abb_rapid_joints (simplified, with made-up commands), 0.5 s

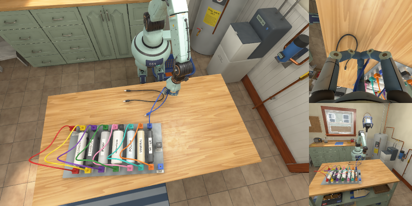R joints -7 24 110 -12 44 29, 442 19 121, -4 -14 -99, 97 -23 -1, 0, tips 0 -5 135, 5 4 136, -6 4 135. Torso joints 304. Base. Camera 884 -197 937, -42 12 -90, 19 98 4
MoveAbsJ [-6.8,23.9,110.2,-12.3,44.1,29.3], v10, fine, tool0;
g_MoveTo 0.0;
Set_thumb [0.0,-5.5,134.8];
Set_index [5.3,4.0,135.9];
Set_middle [-6.0,4.3,135.4];
Set_torso [304.0];
Set_base [0.0,0.0,0.0];

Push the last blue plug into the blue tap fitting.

MoveAbsJ [-13.3,32.2,104.4,-12.8,42.4,36.5], v200, fine, tool0;
g_MoveTo 0.4;
Set_thumb [0.0,3.1,128.9];
Set_index [-6.7,-4.1,126.3];
Set_middle [5.0,-2.8,126.8];
